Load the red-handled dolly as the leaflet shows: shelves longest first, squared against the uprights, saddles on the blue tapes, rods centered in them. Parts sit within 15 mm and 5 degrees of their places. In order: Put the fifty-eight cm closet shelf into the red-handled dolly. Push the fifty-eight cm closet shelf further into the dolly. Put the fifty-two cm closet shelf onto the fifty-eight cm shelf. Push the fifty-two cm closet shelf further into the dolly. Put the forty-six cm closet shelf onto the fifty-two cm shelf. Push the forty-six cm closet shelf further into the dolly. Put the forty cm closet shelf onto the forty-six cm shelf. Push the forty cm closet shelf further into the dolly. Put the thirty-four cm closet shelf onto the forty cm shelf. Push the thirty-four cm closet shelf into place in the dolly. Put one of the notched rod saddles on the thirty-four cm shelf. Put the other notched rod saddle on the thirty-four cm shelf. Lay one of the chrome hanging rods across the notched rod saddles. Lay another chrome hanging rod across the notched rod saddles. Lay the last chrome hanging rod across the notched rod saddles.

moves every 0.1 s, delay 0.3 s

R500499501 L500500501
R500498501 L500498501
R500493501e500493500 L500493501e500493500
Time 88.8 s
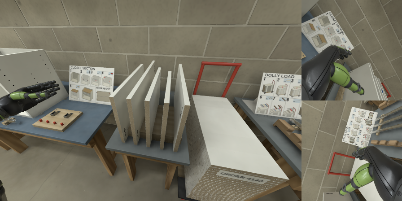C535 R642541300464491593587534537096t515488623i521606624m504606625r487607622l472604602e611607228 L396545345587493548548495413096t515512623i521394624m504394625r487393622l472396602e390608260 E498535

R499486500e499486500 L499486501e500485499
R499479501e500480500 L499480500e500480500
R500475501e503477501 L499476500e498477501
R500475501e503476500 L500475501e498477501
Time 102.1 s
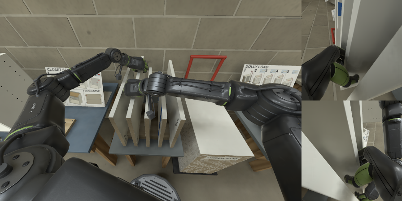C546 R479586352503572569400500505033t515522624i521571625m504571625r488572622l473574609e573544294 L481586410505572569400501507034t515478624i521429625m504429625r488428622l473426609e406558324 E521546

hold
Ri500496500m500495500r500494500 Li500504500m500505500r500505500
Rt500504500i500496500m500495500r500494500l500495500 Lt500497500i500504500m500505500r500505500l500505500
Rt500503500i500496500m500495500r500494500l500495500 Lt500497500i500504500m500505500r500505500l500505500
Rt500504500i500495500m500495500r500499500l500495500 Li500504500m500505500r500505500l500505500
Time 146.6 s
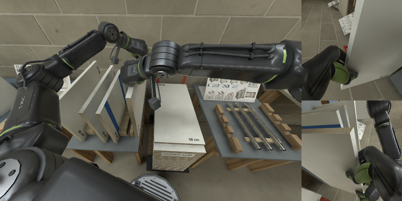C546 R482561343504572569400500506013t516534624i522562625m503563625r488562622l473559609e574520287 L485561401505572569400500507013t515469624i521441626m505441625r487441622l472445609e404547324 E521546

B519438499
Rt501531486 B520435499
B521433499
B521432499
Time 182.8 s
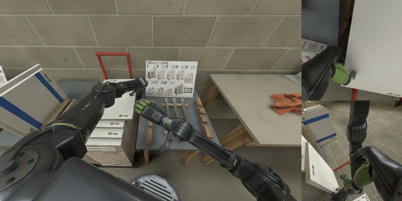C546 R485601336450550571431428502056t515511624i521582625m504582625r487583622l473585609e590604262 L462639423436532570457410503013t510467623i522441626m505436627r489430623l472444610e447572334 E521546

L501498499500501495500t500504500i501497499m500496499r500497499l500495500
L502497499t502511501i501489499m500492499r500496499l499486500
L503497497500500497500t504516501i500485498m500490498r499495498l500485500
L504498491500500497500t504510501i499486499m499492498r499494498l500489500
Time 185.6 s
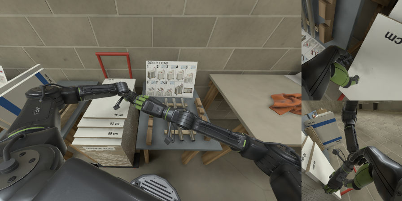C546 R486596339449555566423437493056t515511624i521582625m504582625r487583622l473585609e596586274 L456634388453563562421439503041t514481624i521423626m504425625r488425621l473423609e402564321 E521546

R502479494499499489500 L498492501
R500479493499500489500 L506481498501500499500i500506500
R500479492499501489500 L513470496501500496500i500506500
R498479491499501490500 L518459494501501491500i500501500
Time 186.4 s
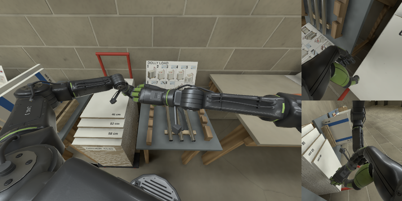C546 R488579334469572562406465494056t515511624i521582625m504582625r487583622l473585609e596539283 L459617388461567563414448503038t514481624i521429625m504425625r488425621l473423609e397559318 E521546

R489483490502504490500 L519448495502501485500e496487497
R488484490502504490500 L520448494501501485500e497489498
R487486490502504490500 L519449494501502485500
R486489490503503490500 L519449494502502485500
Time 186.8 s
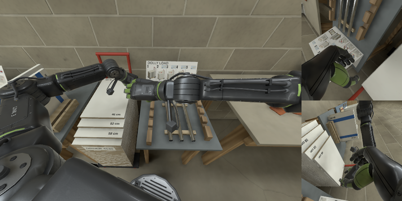C546 R484571332484574565402480498056t515511624i521582625m504582625r487583622l473585609e589526284 L468595387479572566405469504040t514481624i521426625m504425625r488425621l473423609e394554315 E521546

R486491490503503491500 L519451494502502485500
R489493491503503493500 L516459495502502488500
R493495493502502495500e482485498 L512469496501501491500
L507483498
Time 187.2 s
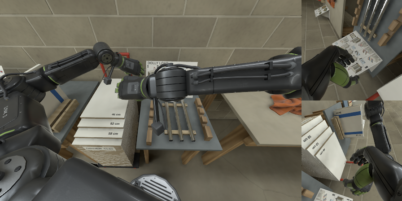C546 R479567328498573568400495503056t515511624i521582625m504582625r487583622l473585609e578516285 L477573384498573568401491506040t514481624i521426625m504425625r488425621l473423609e394550315 E521546

R500499498500500499500 L503493499
hold
hold
hold
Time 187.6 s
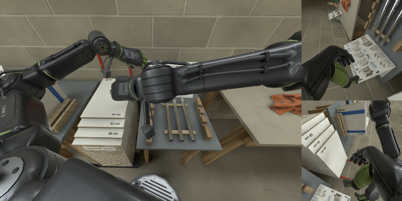C546 R477566327503572569400500505056t515511624i521582625m504582625r487583622l473585609e573511284 L480565384504573569400499507040t514481624i521426625m504425625r488425621l473423609e395549316 E521546

hold
L501500499
L501500500
L500500500
L500499500500500499500
hold
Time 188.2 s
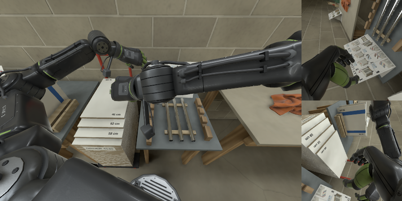C546 R477566327503572569400500505056t515511624i521582625m504582625r487583622l473585609e573511284 L480565384504573569400499507040t514481624i521426625m504425625r488425621l473423609e395549316 E521546

hold
L501499498 B500501500
B499504500
B497508500
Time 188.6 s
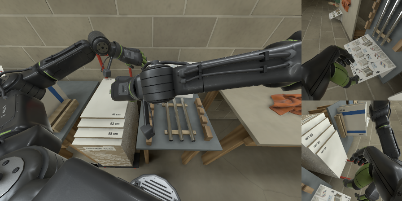C546 R477566327503572569400500505056t515511624i521582625m504582625r487583622l473585609e573511284 L480565384505573569400500507040t514481624i521426625m504425625r488425621l473423609e395549316 E521546

R499499499 B495514501
B493519501
B491524501
B489528501
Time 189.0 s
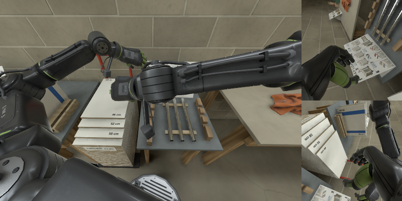C546 R477566327503572569400500505056t515511624i521582625m504582625r487583622l473585609e571511284 L480565384505573568400500507040t514481624i521426625m504425625r488425621l473423609e392549315 E521546

B487533501
B486537501
B485541501
B483545501
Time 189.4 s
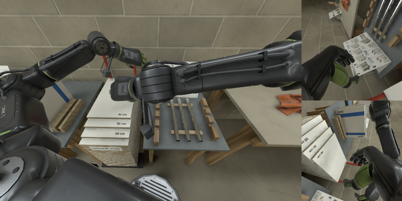C546 R477566327503572569400500505056t515511624i521582625m504582625r487583622l473585609e570511284 L480565384505573569400500507040t514481624i521426625m504425625r488425621l473423609e392549315 E521546

B482548501
B481551502
B480554502
B479556502
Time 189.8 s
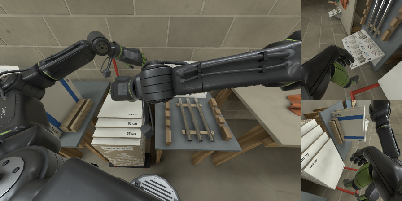C546 R477566327503572569400500505056t515511624i521582625m504582625r487583622l473585609e569511284 L480565384505573568400500507040t514481624i521426625m504425625r488425621l473423609e391549315 E521546

B478558502
B478559502
B478560501
B477561501
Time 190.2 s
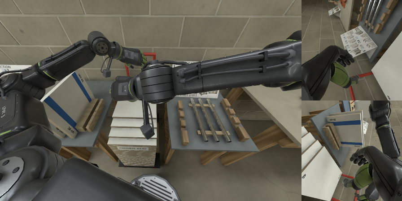C546 R477566327503572569400500505056t515511624i521582625m504582625r487583622l473585609e569511284 L480565384505573568400500507040t514481624i521426625m504425625r488425621l473423609e391549315 E521546

B477561502
B477561502
B477560502
B478559502
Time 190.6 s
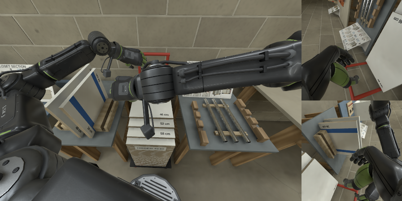C546 R477566327503572569400500505056t515511624i521582625m504582625r487583622l473585609e569511284 L480565384505573568400500507040t514481624i521426625m504425625r488425621l473423609e391549315 E521546

B479557502
B479555502
B480553502
B481551501
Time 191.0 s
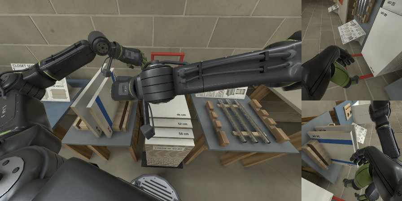C546 R477566327503572569400500505056t515511624i521582625m504582625r487583622l473585609e570511284 L480565384505573569400500507040t514481624i521426625m504425625r488425621l473423609e392549316 E521546

B482548501
B483544501
B485540501
B487536501
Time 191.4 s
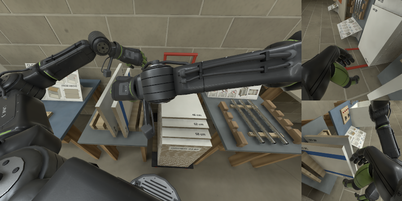C546 R477566327503572569400500505056t515511624i521582625m504582625r487583622l473585609e571511284 L481565384505573569400500507040t514481624i521426625m504425625r488425621l473423609e392549316 E521546

B488531501
B490527501
B492523501
B493518501
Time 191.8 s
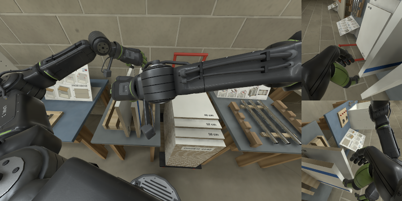C546 R477566327503572569400500505056t515511624i521582625m504582625r487583622l473585609e574511284 L481565384505573569400500507040t514481624i521426625m504425625r488425621l473423609e395549316 E521546

B495513500
B497508500
hold
hold
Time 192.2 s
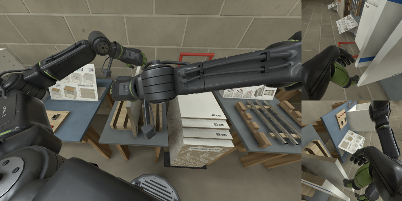C546 R477566327503572569400500505056t515511624i521582625m504582625r487583622l473585609e574511284 L481565384505573568400500507040t514481624i521426625m504425625r488425621l473423609e395549316 E521546

R501500499t500502500i500499500m500499500r500499500l500499500 L501500499t501499500i500501500m500502500r500501500l500502500
R500505502t500507500i500493500m500492500r500492500l500493500 L500505502t501497500m500501500r500503500l500503500
R499513506t500509500i500495500m500498500r500494500l500494500 L499512505t501489498i500505499m500503499
R499522509500501500500t500504500m500496500 L500522509t500497500i500502500m500501500
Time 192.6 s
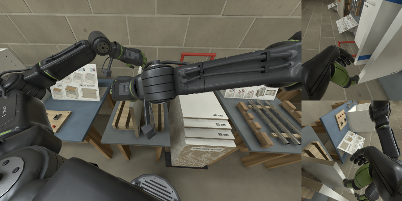C546 R477566327503572569400500505055t515511624i521582625m504582625r487583622l473585609e574512284 L481565384505573569400500507040t514481624i521426625m504425625r488425621l473423609e395549316 E521546

R501528510t500504500i500495500m500495500r500495500l500495500 L502528510501501500500t500490498i500506499m500504499
R502530506t500503500m500495500l500495500 L503530506t500501500i500500501m500501500
R501529501m500495500 L502528501t500504501i500499500
R500523498t500506499i500497500m500498500 L501522498i500497501
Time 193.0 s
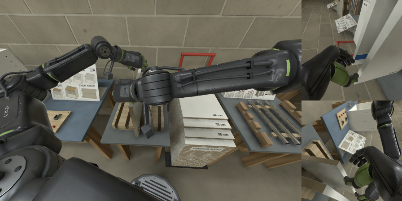C546 R477571330504572569400500505044t515519624i521577625m504578625r487577622l473579609e573516287 L480571387505573568400500507030t515474623i521429625m504428625r488428621l473426609e395551316 E521546

R501515498t501518496i500491498m500495499r500499500 L500515498
R501507498t500503500i500498500m500499500 L500507498
Rt500496501i500502500
hold
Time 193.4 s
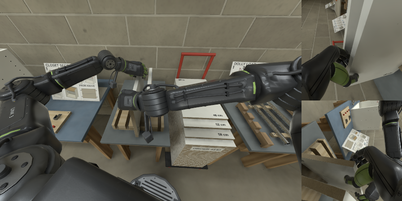C546 R477585331504572569400500505033t515523624i521571625m504572625r487572622l473574609e572527291 L481584389505572569400500508033t515477624i521429625m504429625r488428621l473426609e395556315 E521546

hold
hold
hold
hold
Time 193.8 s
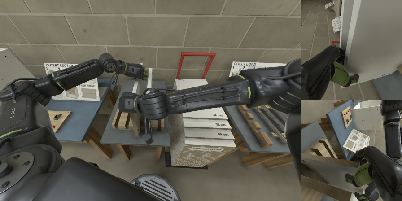C546 R477586331504572569400500505032t515524624i521571625m504571625r487572622l473574609e572527292 L481586389505572569400500508034t515477624i521428626m504429625r488428621l473426609e394556315 E521546

Rt500505500i500497500m500495500r500495500l500495500 Lt500495500i500506500m500504501r500504500l500505500
hold
Ri500497500m500495500r500495500l500495500 Lt500495500i500506500m500505500r500504500l500505500
Rt500504500i500497500m500495500r500495500l500495500 Lt500496500i500507500m500506500r500504500l500505500
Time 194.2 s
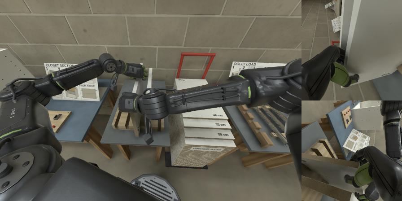C546 R477586331504572569400500505033t515523624i521572625m504571625r487572622l473574609e572527292 L481586389505572569400500508034t515477624i521429626m504429625r488428621l473426609e394556315 E521546

Rt500503500i500497500m500495500r500495500l500495500 Lt500496500i500506500m500506500r500504500l500505500
Rt500504500i500497500m500495500r500495500l500495500 Lt500496500i500507500m500505500r500504500l500505500
Rt500504500i500497501m500501500r500494500l500495500 Lt500496500i500503500m500506500r500504500l500505500
R501499499i500497500r500499500l500495500 Lt500498499i500504499m500502499r500507500l500508500
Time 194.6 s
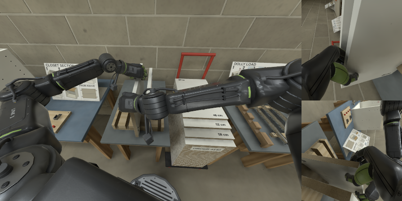C546 R477586331504572569400500505022t515529624i521568625m504564625r487565622l472567609e572527292 L481586389505572569400500508020t515471624i521437626m504436626r488434621l472433609e394556315 E521546

Rt500499500i500496500l500495500 Lt501485495i499510496m500505498r500509500
Ri500494500l500495500 Lt503472489i499516493m501507496
Rt500504499i500498500m500498500r501497499l500501500 Lt504467485i499518492m501509496r500504498
Rt501518494i500493497m500495498r501496499l500502500 Lr501506498
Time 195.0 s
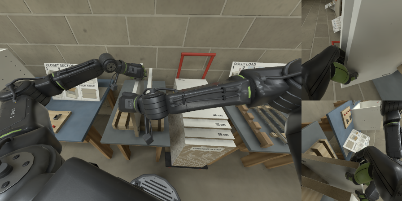C546 R477586331504572569400500505018t515531625i521564625m504564626r487563623l472561609e572527292 L481586389505572569400500508016t515470625i521440626m504439626r488439622l472441609e395556315 E521546

Rt503529489i500487495m500492497r501495498 Lt503467486i498519493l500501500
Rt503533485i499483493m501491496r500494498 Lt503468486r501505498
Rt503531486 L501498499r500506498
R500497499 L501497499
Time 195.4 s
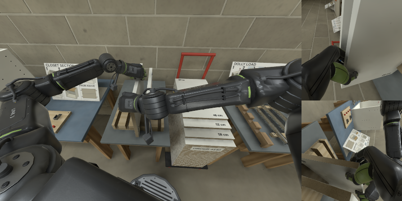C546 R477586331504572569400500505015t515532624i521562625m504563625r488562622l472560609e572527291 L481586389505572569400500508013t516468624i522440625m504440625r487440622l472443609e395556315 E521546

R500494499l500499500 L501494499
R500489499 L501489499
R500482498e498487496 L501481499
R501475497e499480493 L501471498
R501467496e499476490 L501462496
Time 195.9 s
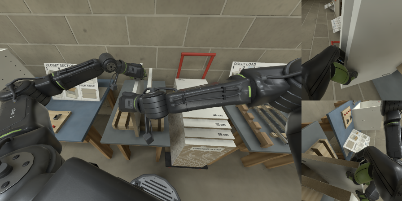C546 R477585331504573569400501505013t515534624i520562625m505562625r487562622l472560609e572526291 L481585389505573568400499508013t515469624i519441626m504440625r487440622l472444609e395556315 E521546

R500459494e499472487 L501454494
R500453493e499470485 L501449493r501507497
R500449492e500470483 L501445492
R501447490e500472482 L501445490
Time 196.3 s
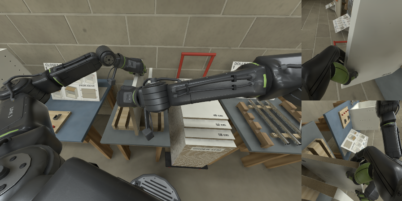C546 R477574331504572569400500505013t515534624i520562625m505562625r487562622l472560609e573515286 L481574388505573568400500508013t516469624i519441626m504440625r487441622l472444609e396552316 E521546

R501446490e500476483 L500444490
R500446490e499481485 L500444490
R500447490e498484487 L500445490
R500447490e497486488 L501445490
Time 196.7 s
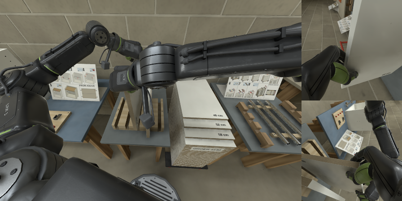C546 R477553328504572569400500505013t515534624i520562625m505562625r487562622l472560609e573503278 L481553385506573569400500508013t516469624i519441626m504440625r487441622l472444609e399545318 E521546

R500446490e495487489 L501444490e514475505
R501447490e493488491 L500444490e515474504
R501447490e491488491 L500444490e517473504
R500451491r501493497e489488492 L501448491e517474502
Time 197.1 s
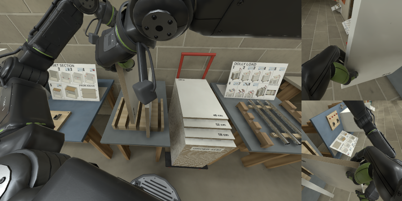C546 R477530325504572569400500505013t515534624i520562625m505562625r487562622l472560609e573497272 L481530382506573568400500508013t516469624i519441626m504440625r487441622l472444609e405535321 E521546

R500460492e489491493 L501458492t501468486
R500472493e492494495 L501470493
R501485496e496497498 L501484496
Re498499500
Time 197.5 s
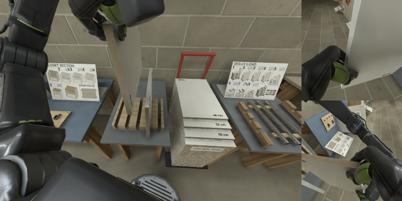C546 R477509322504572569400500506013t515534624i520562625m505562625r487562622l472560609e569492269 L480509379506573568400500508013t516469624i519441626m504440625r487441622l472444609e412524323 E521546

L500497498
hold
hold
B502496500
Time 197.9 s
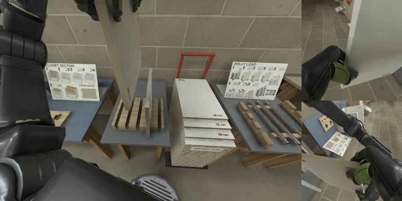C546 R477504322504572569400500506013t515534624i520562625m505562625r487562622l472560609e568491268 L480504379505573568400500508013t515469624i519441626m504440625r487441622l472444609e414522323 E521546

B504490500
R503498497 B506483500
B509477500
B512471501
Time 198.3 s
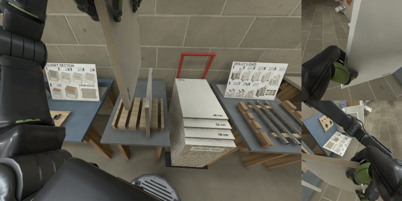C546 R477504322504572569400501506013t515534624i520562625m505562625r487562622l472560609e570491268 L480504379506573569400500508013t515469624i519441626m504440625r487441622l472444609e415522322 E521546

Li501518492m500507497r501507497 B514465501
B515460501
B517456500
Li498517493 B519452500
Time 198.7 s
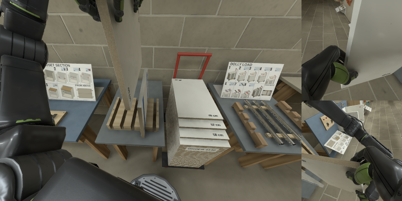C546 R478504322504572569400500506013t515534624i520562625m505562625r487562622l472560609e571491268 L481504379505573569400500508013t515469624i519441626m504440625r487441622l472444609e417522323 E521546

B521447501
B523443501
B524440501
B525437501
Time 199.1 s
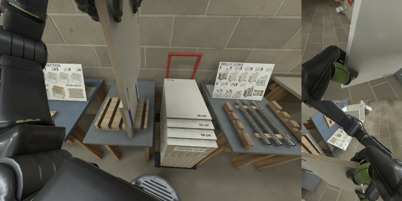C546 R477504322504572569400500506013t516534624i520562625m505562625r487562621l472560609e569491268 L481504379505573569400500508013t516469624i522441626m504440625r488441622l472444609e414522323 E521546

B525435501
B526434501
B526433501
B527433501
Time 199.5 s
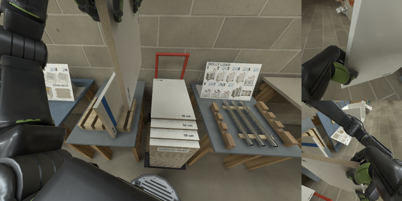C546 R477505322504572569400500506013t515534624i520562625m505562625r487562621l472560609e568491268 L481504379505573569400500508013t516469624i521441626m504440625r488441622l472444609e414522322 E521546

B527433501
B526433501
B525435501
L501495496501499499500 B525437500
